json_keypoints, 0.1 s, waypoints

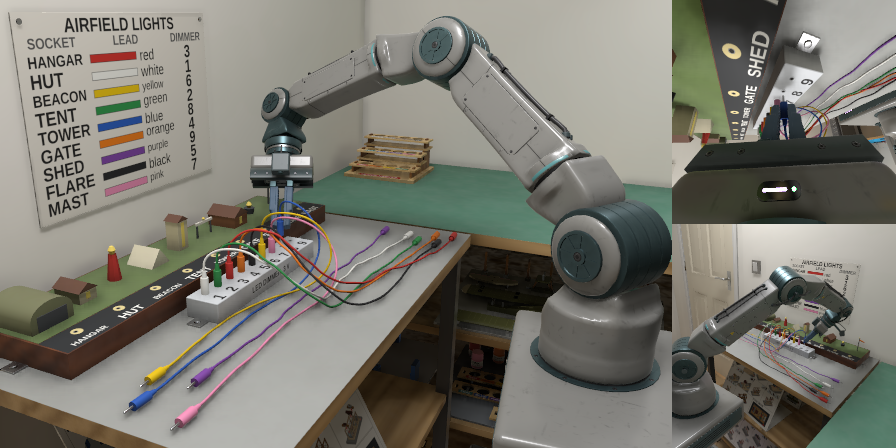R 584 -139 76, -21 59 -78, -95 -33 0, 11. Base. Camera 138 847 426, 31 -90 -31, -94 -33 0
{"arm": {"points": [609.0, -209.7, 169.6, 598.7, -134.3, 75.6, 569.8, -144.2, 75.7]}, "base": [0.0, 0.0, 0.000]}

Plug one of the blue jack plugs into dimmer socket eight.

{"arm": {"points": [609.0, -209.9, 170.3, 593.8, -136.2, 76.3, 574.7, -142.8, 76.4]}, "base": [0.2, 0.0, 0.000]}
